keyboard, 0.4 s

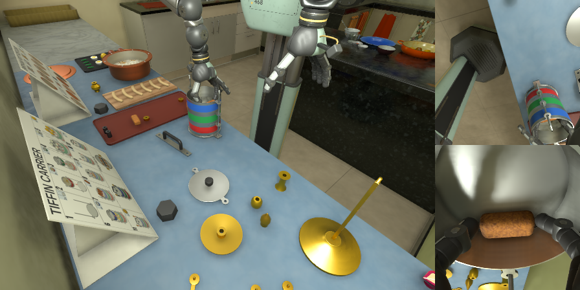R -29 450 766, 15 98 -14, 71 -1 71, 58, tips 0 -39 145, 23 94 136, 0 36 146, -23 93 136. L 216 275 559, 0 100 1, -94 0 -34, 126, tips 0 86 139, 23 -84 140, 0 -84 140, -23 -84 140. Base. Camera 1456, 1 67 75, 100 -2 0

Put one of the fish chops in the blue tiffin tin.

R> z3 thumb 0 -4 0 index 0 -1 1 middle 0 3 0
